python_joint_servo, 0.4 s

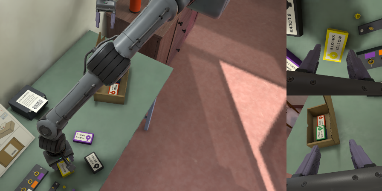R joints 83 8 -127 76 -13 33 -118, 426 115 991, -34 66 -67, 91 40 -7, 64. L joints 31 76 -94 51 -30 23 51, 202 747 835, 0 0 -100, 46 89 -1, 58. Torso joints 583. Base. Camera -156 937 1830, 20 -54 -82, -87 -49 11
right.servo_j([1.451, 0.137, -2.215, 1.333, -0.228, 0.585, -2.061])
right.gripper.move(0.064)
left.servo_j([0.545, 1.328, -1.639, 0.882, -0.531, 0.404, 0.885])
left.gripper.move(0.058)
torso.move(0.583)
base.move(0.000, 0.000, 0.000)

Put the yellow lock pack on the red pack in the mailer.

left.servo_j([0.491, 1.194, -1.649, 0.694, -0.472, 0.468, 0.890])
left.gripper.move(0.050)
